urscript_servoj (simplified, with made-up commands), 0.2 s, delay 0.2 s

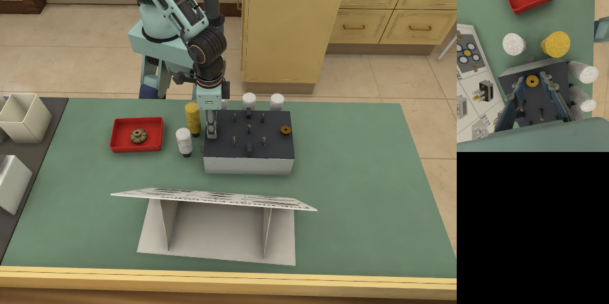R joints -6 31 50 116 -33 47 -36, 318 312 123, 0 0 -100, -93 -38 0, 38. Torso joints 348. Camera 838 583 858, -51 -22 -83, -39 92 0
servoj([-0.1101, 0.5468, 0.8784, 2.0329, -0.5830, 0.8282, -0.6291])
rq_move(185)
set_torso([0.348])

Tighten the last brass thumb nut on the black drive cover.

servoj([0.0191, 0.6584, 1.0719, 2.0340, -0.7586, 0.9128, -1.4217])
